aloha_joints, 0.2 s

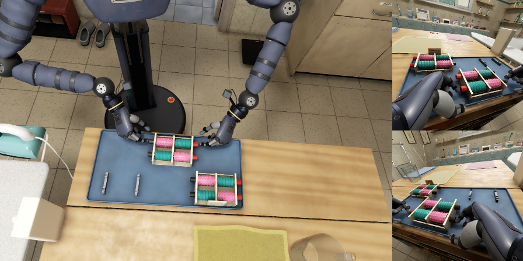R joints 16 41 -67 116 -19 -49 125, 429 -50 38, 24 66 -71, 94 -35 0, 16, tips 15 25 124, 15 69 125, 6 43 74, -10 40 65, -21 39 59. L joints 66 51 -112 85 0 17 121, 501 148 38, -24 -67 -70, -94 34 0, 15, tips 15 -26 124, 15 -68 126, 6 -43 74, -10 -41 65, -21 -39 59. Torso joints 826. Camera 856 -84 937, -39 22 -89, 31 95 10
[1.152, 0.886, -1.949, 1.488, 0.008, 0.296, 2.113, 0.16, 0.015, -0.026, 0.124, 0.015, -0.068, 0.126, 0.006, -0.043, 0.074, -0.010, -0.041, 0.065, -0.021, -0.039, 0.059, 0.280, 0.723, -1.173, 2.022, -0.325, -0.852, 2.175, 0.17, 0.015, 0.025, 0.124, 0.015, 0.069, 0.125, 0.006, 0.043, 0.074, -0.010, 0.040, 0.065, -0.021, 0.039, 0.059, 0.826]

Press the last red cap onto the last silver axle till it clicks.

[1.150, 0.885, -1.948, 1.499, 0.009, 0.283, 2.111, 0.16, 0.015, -0.026, 0.124, 0.016, -0.068, 0.125, 0.006, -0.043, 0.075, -0.010, -0.040, 0.066, -0.021, -0.039, 0.060, 0.279, 0.709, -1.174, 2.017, -0.335, -0.859, 2.171, 0.17, 0.015, 0.024, 0.124, 0.015, 0.068, 0.125, 0.006, 0.044, 0.074, -0.010, 0.040, 0.066, -0.021, 0.039, 0.059, 0.826]
